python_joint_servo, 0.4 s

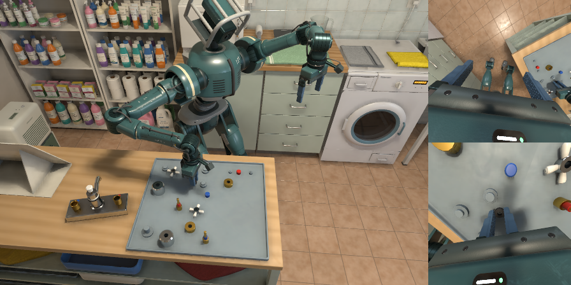R joints 47 89 -57 123 84 -82 5, 331 -387 896, 0 0 -100, 49 -87 0, 20. L joints 122 18 -96 69 -63 105 -127, 494 86 1191, 0 0 -100, 0 -100 0, 110. Torso joints 381. Base. Camera 995 -834 1837, -56 48 -68, 66 75 -2
right.servo_j([0.820, 1.548, -0.996, 2.145, 1.465, -1.432, 0.089])
right.gripper.move(0.020)
left.servo_j([2.129, 0.311, -1.669, 1.198, -1.097, 1.830, -2.218])
left.gripper.move(0.110)
torso.move(0.381)
base.move(0.000, 0.000, 0.000)

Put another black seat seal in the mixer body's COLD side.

right.servo_j([0.881, 1.790, -1.008, 2.109, 1.639, -1.408, 0.005])
right.gripper.move(0.017)
left.servo_j([2.127, 0.313, -1.670, 1.202, -1.098, 1.827, -2.217])
torso.move(0.382)
